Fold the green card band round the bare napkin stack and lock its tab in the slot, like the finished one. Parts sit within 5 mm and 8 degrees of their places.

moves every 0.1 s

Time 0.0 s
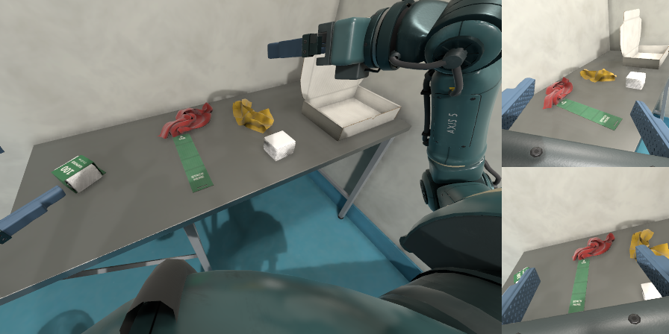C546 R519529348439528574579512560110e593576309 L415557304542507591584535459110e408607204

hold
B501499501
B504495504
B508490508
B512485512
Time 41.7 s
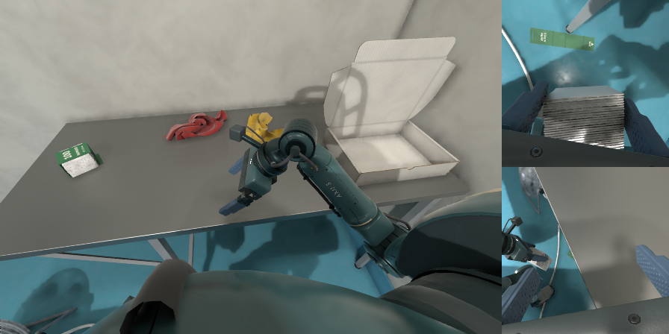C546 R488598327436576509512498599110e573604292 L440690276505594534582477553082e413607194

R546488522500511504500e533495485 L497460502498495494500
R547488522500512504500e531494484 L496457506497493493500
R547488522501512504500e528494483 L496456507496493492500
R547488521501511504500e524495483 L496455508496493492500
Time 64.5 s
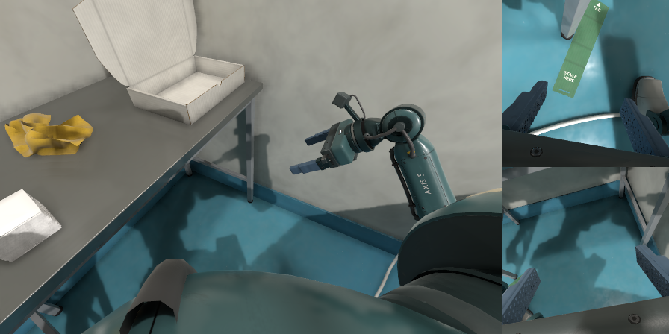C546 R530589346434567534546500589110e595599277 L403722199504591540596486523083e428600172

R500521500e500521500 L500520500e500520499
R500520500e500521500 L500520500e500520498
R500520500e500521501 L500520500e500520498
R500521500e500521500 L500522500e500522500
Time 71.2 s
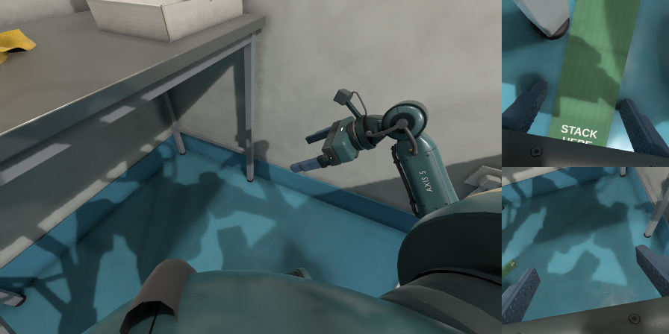C546 R531587346434567534546500589110e595600278 L403734217498594533600500506083e424610191

hold
L501502500499500500497
hold
hold
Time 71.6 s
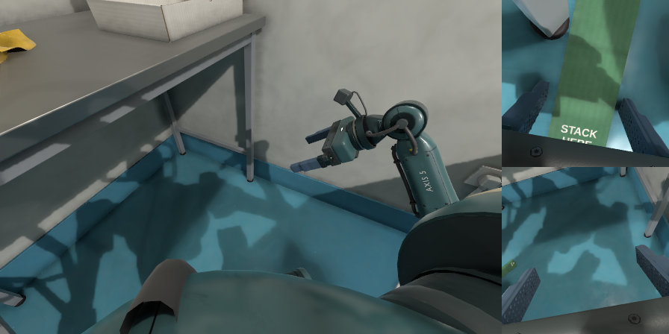C546 R531587346434567534546500589110e595600278 L403734217498595532600500506081e423610191

hold
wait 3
L501502500500500500497
hold
L501502500500500500497
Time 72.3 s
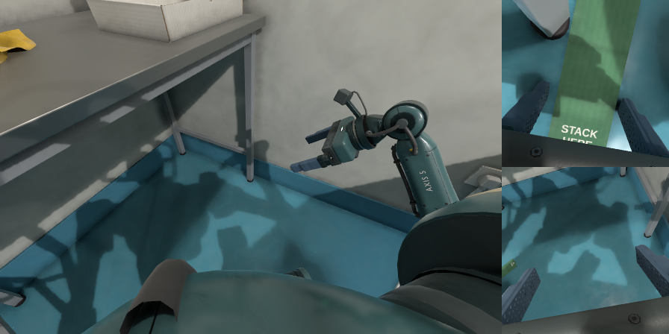C546 R531587346434567534546500589110e595600278 L403734217498595533600500506078e423610191

hold
L501502500500500500497
hold
L501502500499500500497
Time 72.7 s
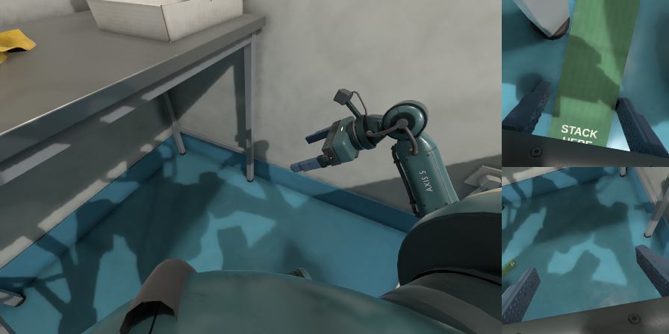C546 R531587346434567534546500589110e595600278 L403734217498594533600500506076e424610191

hold
hold
L501502500500500500497
hold
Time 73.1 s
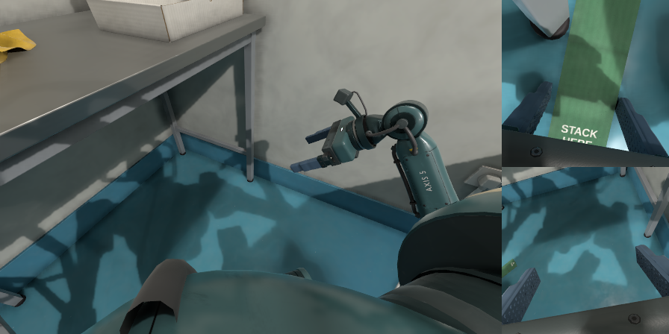C546 R531587346434567534546500589110e595600278 L403734217498595532600500506074e423610191

hold
L501502500500500500497
hold
hold
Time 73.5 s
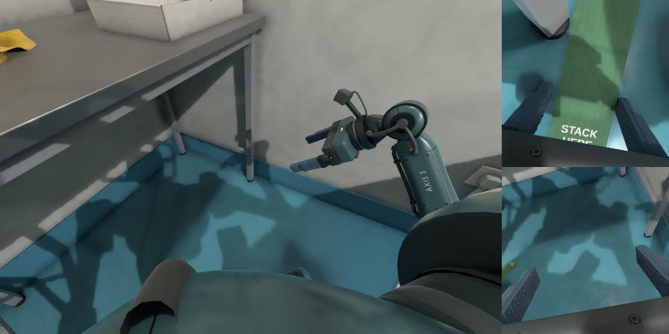C546 R531587346434567534546500589110e595600278 L403734217498595533600500506072e423610191

L501502500500500500497
hold
L501502501500500500497
hold
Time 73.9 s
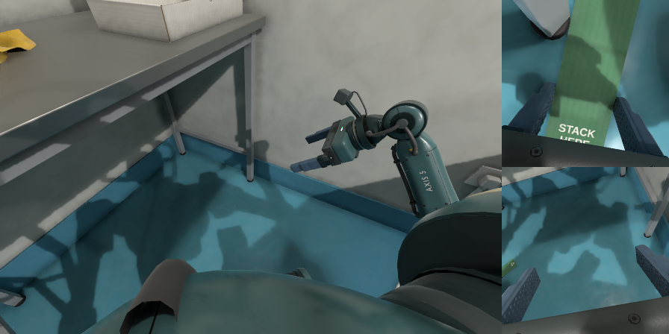C546 R531587346434567534546500589110e595600278 L403734217498594533600500506067e423610191

L501502501499500500497
hold
L501502500500500500500
hold
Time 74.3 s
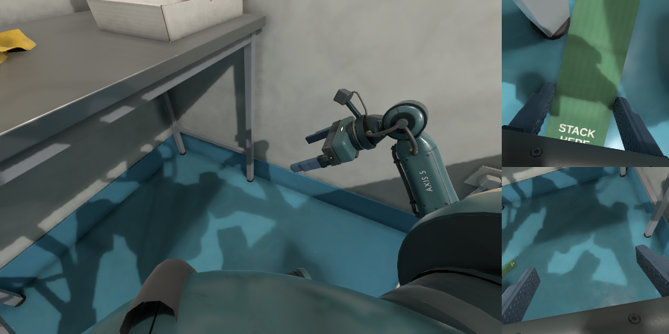C546 R531587346434567534546500589110e595600278 L403734217498595532600500506067e423610191

hold
L501498499
L503494496
L502491494
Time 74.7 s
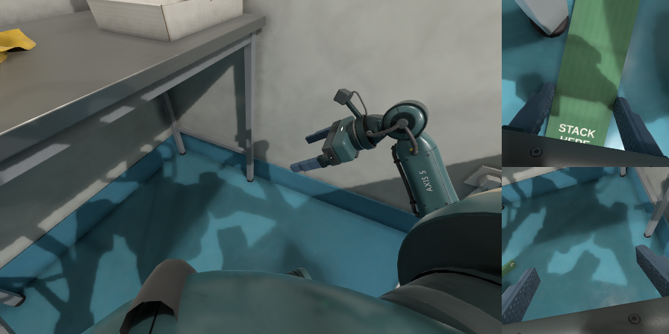C546 R531587346434567534546500589110e595600278 L403733217498595532600500506067e423609188

L503490492
L502491489
L502493484
L501494482
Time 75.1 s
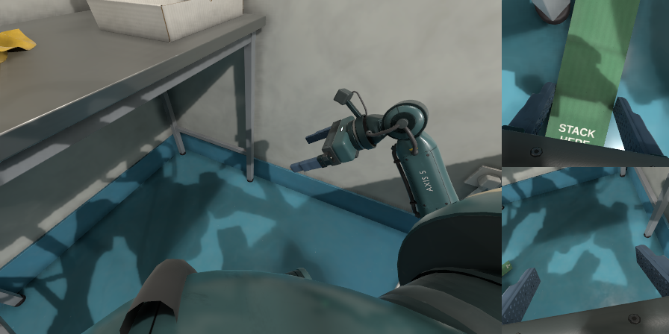C546 R531587346434567534546500589110e595600278 L404729211498595532600500506067e422605181

L502494482
L502494483
L501494482
L501494483
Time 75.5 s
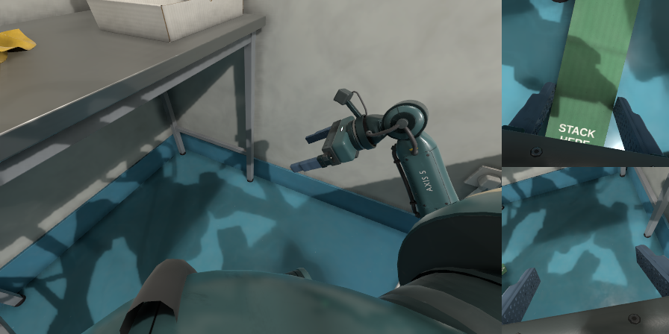C546 R531587346434567534546500589110e595600278 L405727203498595532600500506067e424602176

L501495485
L501497491
hold
hold
hold
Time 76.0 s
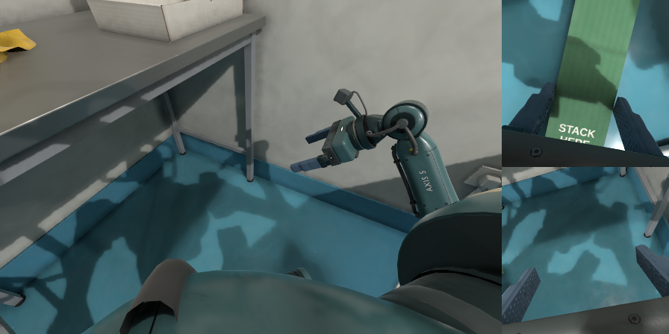C546 R531587346434567534546500589110e595600278 L405725200498595532600500506067e425601173

L502497498500502500500
L503493496500505500500
L504491494500506500500
L503491496500506500500
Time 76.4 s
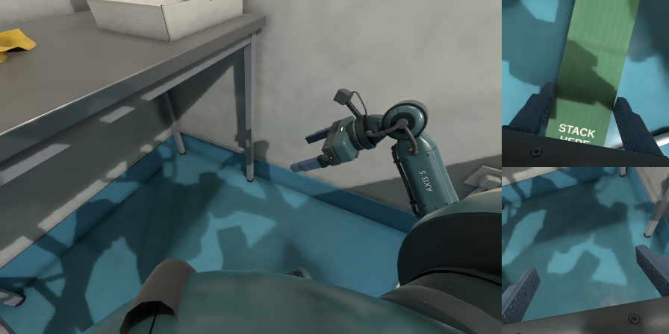C546 R531587346434567534546500589110e595600278 L407723198500595532600500499067e424598170

L503495497
hold
hold
hold
hold
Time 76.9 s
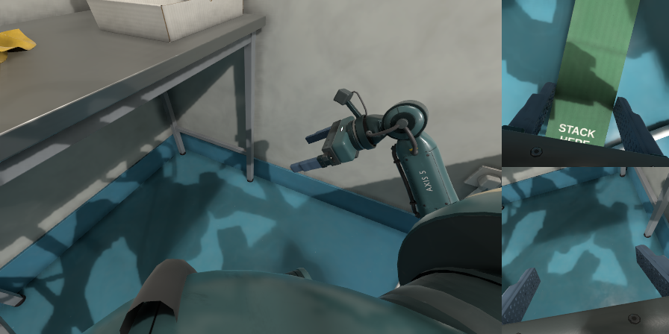C546 R531587346434567534546500589110e595600278 L407722198500595532600500497067e423597169

R500498500 L500498500
R500495500e500495500 L500495500e499495500
R500492500e500491499 L500491500e500491501
R500489500e500488499 L500488500e501488501
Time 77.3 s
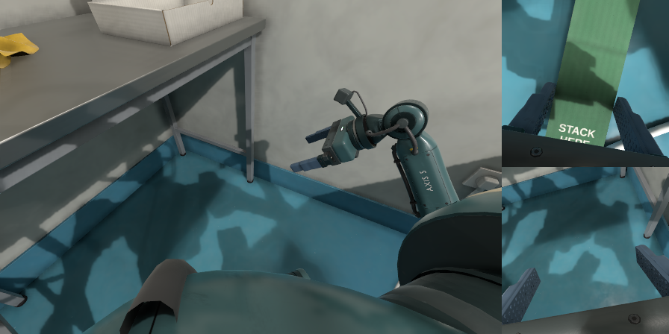C546 R531587346434567534546500589110e595600279 L407721198500595532600500497067e423597169

R500486500e500485500 L500485500e501486501
R500482500e500482500 L500482500e501482501
R500478500e500479500 L500479500e500479500
R500476500e500478502 L500476500e498476498
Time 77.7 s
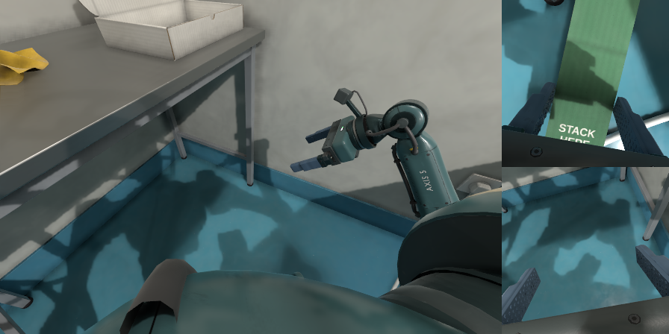C546 R531587346434567534546500589110e595601279 L407721198500595532600500497067e423598168

R500473500e501477504 L500473500e495473496
R500475500e501477503 L500475500e497475497
R500478500e500478500 L500478500e500479500
R500479500e500479499 L500479500e501479501
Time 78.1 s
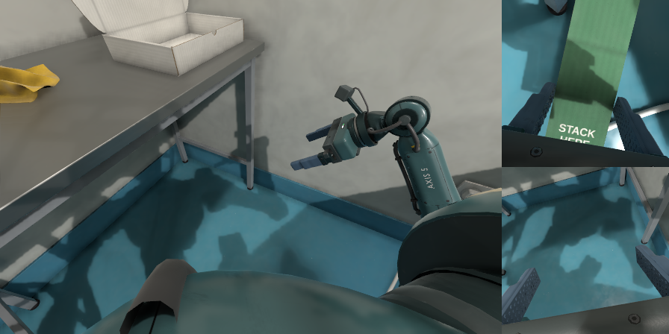C546 R531585346434567534546500589110e595600280 L407720198500595532600500497067e421596167

R500479500e500478499 L500478501e500479501
R500479500e500478499 L499478500e500479501
R500479500e500478499 L500479500e501479501
R500478500e500478500 L500478500e501478500
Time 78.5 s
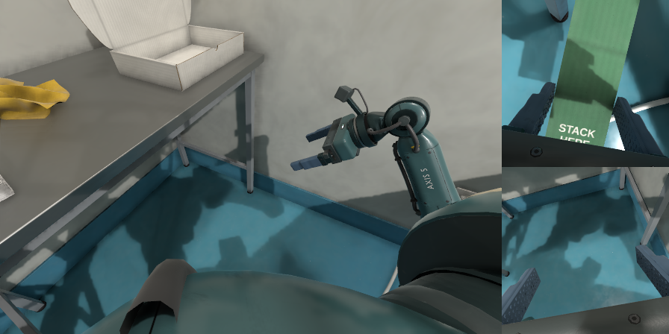C546 R531586346434567534546500589110e595600279 L407720198500595532600500497067e422597168

R500477500e500478501 L500477500e500478499
R500479500e500479500 L500479500e500479500
R500478500e500478500 L500478500e499478500
R500479500e500478499 L500479500e500479501
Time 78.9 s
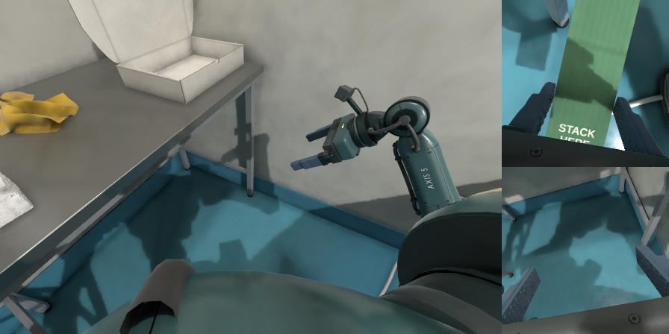C546 R531585346434567534546500589110e595600280 L407720198500595532600501497067e421596167

R500478500e500478500 L500478500e500478500
R500479500e500479500 L500479500e501479500
R500479500e500479500 L500479500e501480500
R500478500e500479500 L500478500e500479500
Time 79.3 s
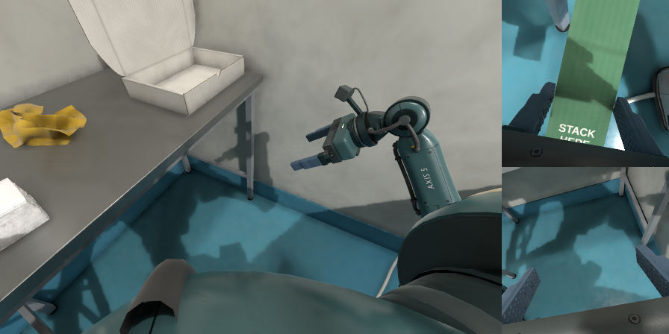C546 R531586346434567534546500589110e595599280 L407720198500595532600501497067e422595167

R500479500e500479499 L500478500e500479500
R500478500e500478500 L500478500e499478500
R500479500e500479500 L500479500e500479501
R500478500e500478500 L500478500e500479500
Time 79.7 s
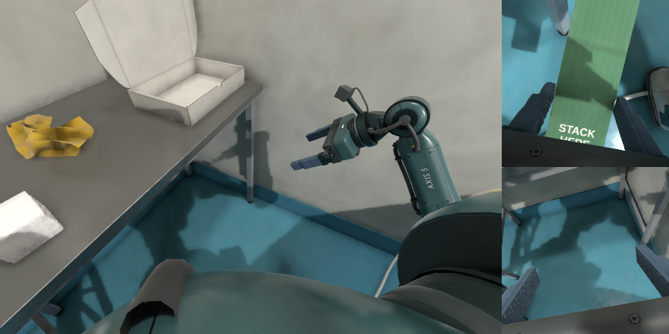C546 R531585346434567534546500589110e595599280 L407720198500595532600501497067e421595167

R500478500e500478500 L500478500e500478500
R500479500e500478499 L500479500e501479501
R500479500e500479499 L500479500e501480501
R500479500e500479500 L500479500e501479500
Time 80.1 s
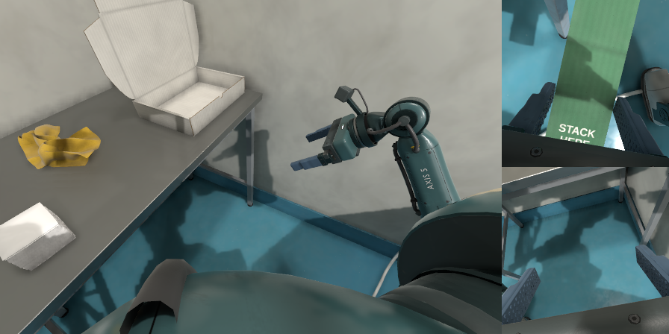C546 R531586346434567534546500589110e595600279 L407720198500595532600500497067e422597168

R500478500e500479500 L500478500e500479500
R500478500e500478500 L500478500e499478500
R500477500e500478500 L500477500e499477500
R500478500e500478500 L500478500e500478500
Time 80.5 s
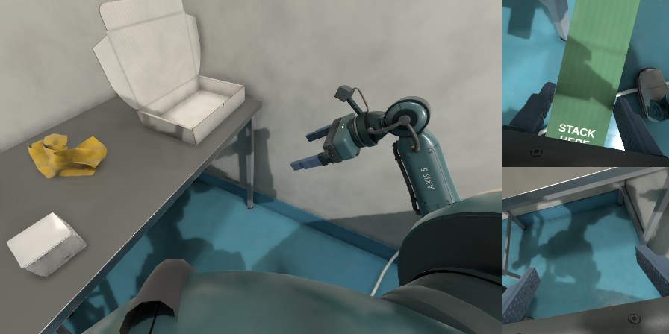C546 R531586346434567534546500589110e595600280 L407720198500595532600501497067e421596167

R500479500e500479500 L500479500e501480500
R500479500e500479500 L500479500e500479500
R500478500e500478500 L500478500e500478500
R500478500e500478500 L500478500e500479500
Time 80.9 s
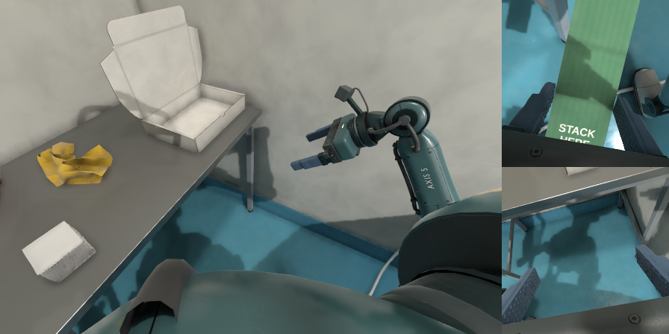C546 R531586346434567534546500589110e595600280 L407720198500595532600501497067e421596167

R500480500e500479499 L500480500e501480501
R500483500e500480497 L500483500e503483503
R500486500e499483496 L500486501e505487505
R500489500e499487497 L500489501e503489504
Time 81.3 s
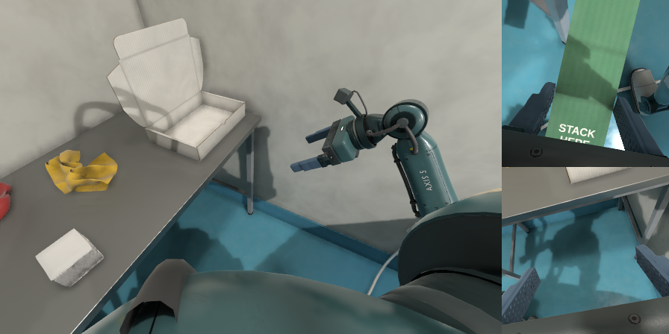C546 R531587346434567534546500589110e595600279 L407722198500595532600500497067e423598169

R500493500e500492499 L500493500e500493501
Le499496499
R500498500
L500499500
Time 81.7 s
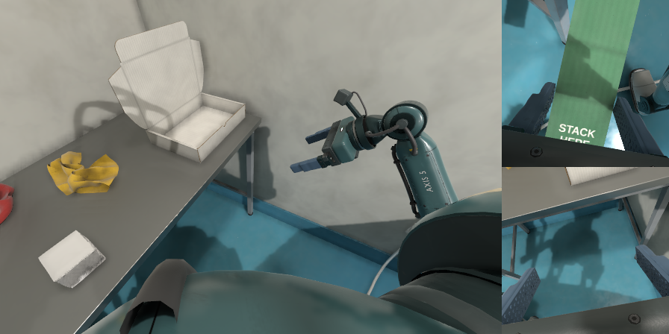C546 R531587346434567534546500589110e595600278 L407722198500595532600500497067e423597169

hold
hold
hold
B500500503
B501499511
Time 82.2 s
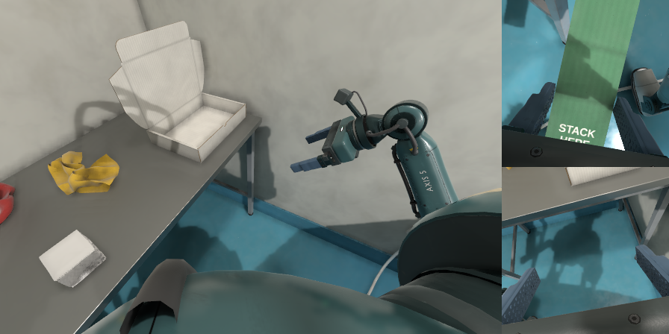C546 R531587346434567534546500589110e595600278 L407722198500595532600500497067e423597169

B501499522
B501498533
B501498543
B502498552
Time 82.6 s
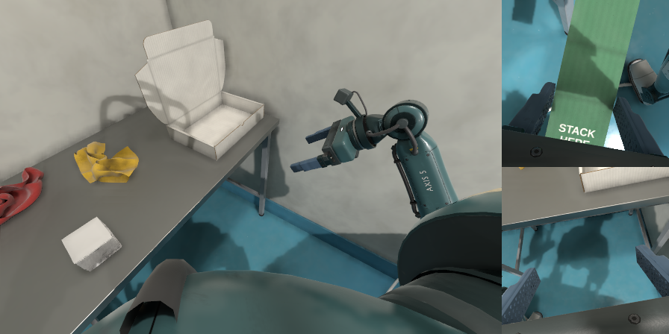C546 R531587346434567534546500589110e595599279 L407722198500595532600500497067e423597169

B503497560
B503497567
R500500500 B503496572
B503496577
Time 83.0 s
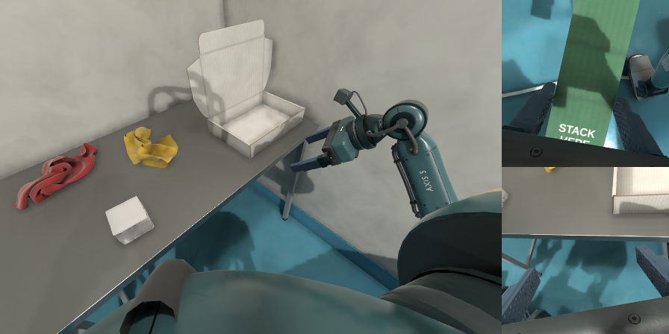C546 R531587346434567534546500589110e597599276 L407722198500595532600500497067e421597171

B503496579
B503496582
B503496582
B503497580
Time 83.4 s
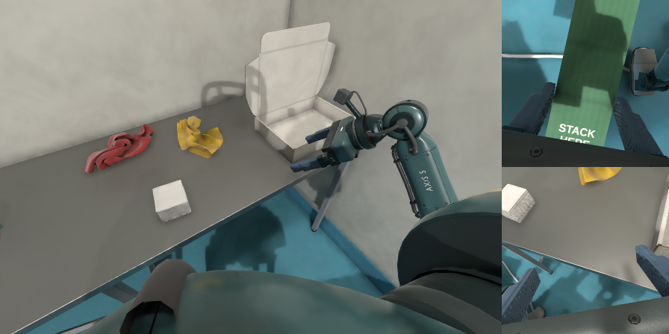C546 R531587346434567534546500589110e595599279 L407722198500595532600500497067e423597169

B504497577
B503496573
B503496567
B502497561
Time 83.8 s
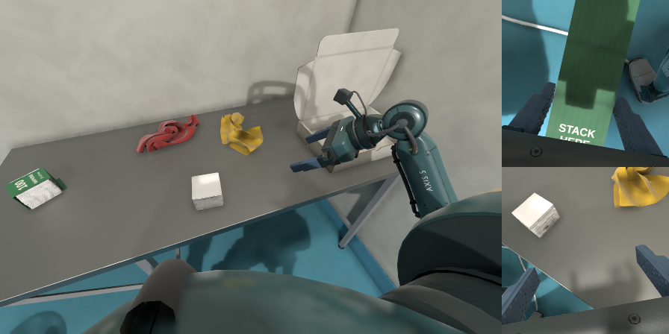C546 R530587346434567534546500589110e596599276 L407721198500595532600501497067e421597170

B502498554
L500500500 B502498545
B502498536
B501499525
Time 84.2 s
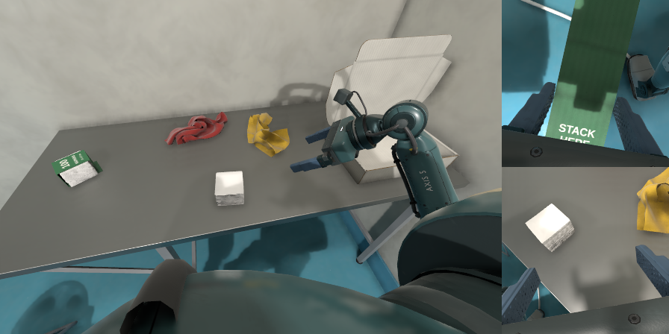C546 R531587346434567534546500589110e595599279 L407721198500595532600500497067e423597169

B500499514
hold
hold
hold
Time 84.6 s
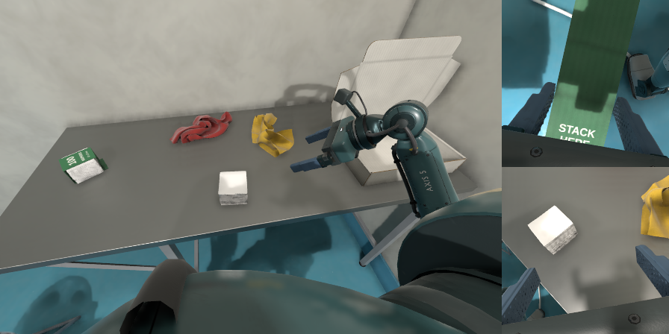C546 R531587346434567534546500589110e595599278 L407721198500595532600501497067e423597169

hold
L498490510502504497500
L496479521504507495500
L493471529505510493500
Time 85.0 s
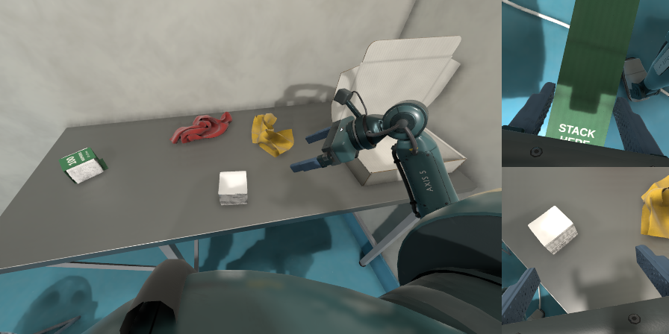C546 R531587346434567534546500589110e595599278 L406716204507593536599496490067e417593168

L494468531506511491500
L494466532506512491500
L495466532506512491500
L493466534507512491500
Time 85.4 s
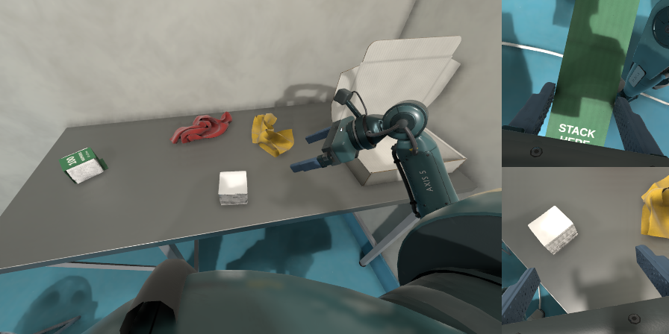C546 R531587346434567534546500589110e595600278 L403701218525588541595485472067e401584169

L493466533507512491500
L493466533507512491500
L494466533506512492500
L498465532506512493500
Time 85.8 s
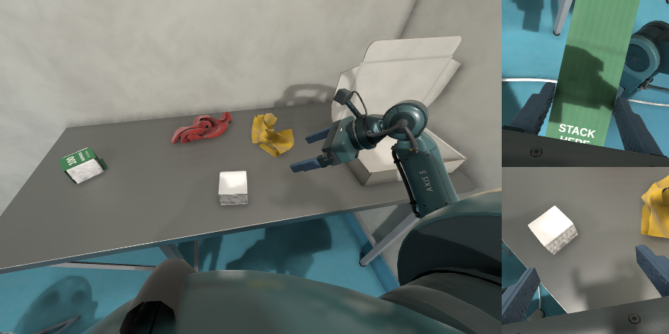C546 R531587346434567534546500589110e595600278 L400687232543580542586478454067e392578174

L502463530506513493500
L508463528505514494500
L513463526504514496500
L517463524504515497500
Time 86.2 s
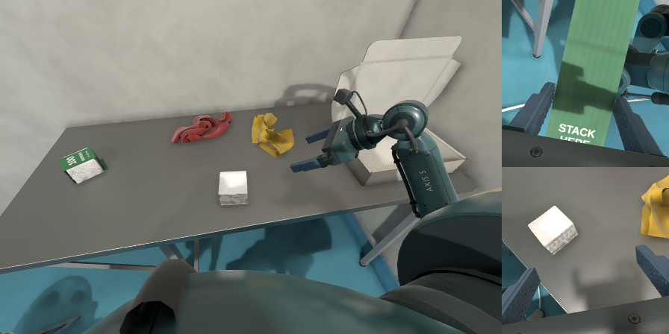C546 R531587346434567534546500589110e595600278 L404671243557573537573476436067e383571179

L517463523504515497500
L517463524504514497500
L518463524503514497500
L518463524503514497500
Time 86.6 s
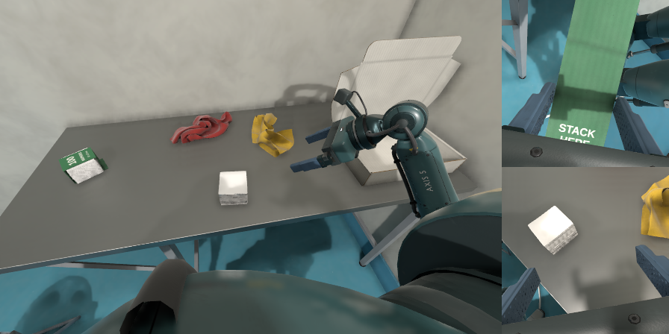C546 R531587346434567534546500589110e595600278 L412655254567569527557477421067e377564185

L516463524503514497500
L514464524502510498500
L512464526500505499500
L509465529498499500500
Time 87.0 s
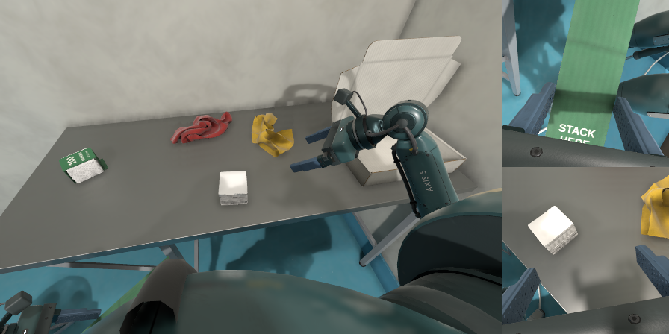C546 R531587346434567534546500589110e595599279 L417640264571568520546477414067e374562190

L505465531495494501500
L503466532494489502500
L502466533493487503500
L502466533493487503500
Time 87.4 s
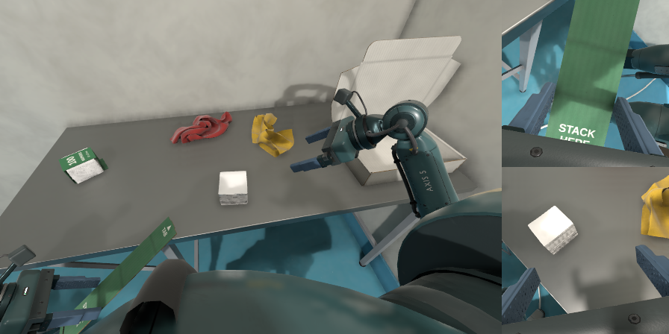C546 R531587346434567534546500589110e595599279 L418625278565572524560471425067e372560194

L502467533493487503500
L504469534493486504500
L506473536493485504500
L510480539494485505500
